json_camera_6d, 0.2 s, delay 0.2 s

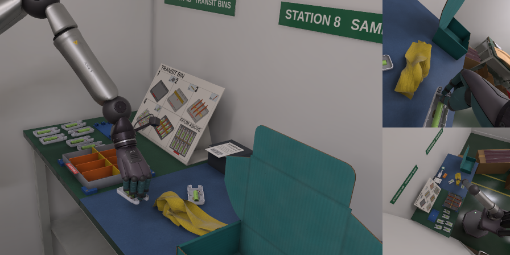R -140 184 1082, -9 90 42, 55 40 -74, 0, tips 15 38 124, 17 51 125, 6 44 65, -10 41 58, -22 41 52. Base. Camera 651, 5 -93 -37
{"arm": {"position": [-0.140, 0.184, 1.082], "rotation": [0.830, -0.167, 0.532, 0.550, 0.396, -0.735], "gripper": 0.000, "thumb": [0.015, 0.038, 0.124], "index": [0.017, 0.051, 0.125], "middle": [0.006, 0.044, 0.065], "ring": [-0.010, 0.041, 0.058], "little": [-0.022, 0.041, 0.052]}, "base": [0.000, 0.000, 0.000]}

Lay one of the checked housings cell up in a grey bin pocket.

{"arm": {"position": [-0.149, 0.167, 1.094], "rotation": [0.764, -0.202, 0.613, 0.638, 0.377, -0.671], "gripper": 0.000, "thumb": [0.016, 0.044, 0.122], "index": [0.018, 0.045, 0.122], "middle": [0.006, 0.045, 0.064], "ring": [-0.010, 0.042, 0.057], "little": [-0.021, 0.041, 0.052]}, "base": [0.000, 0.000, 0.000]}
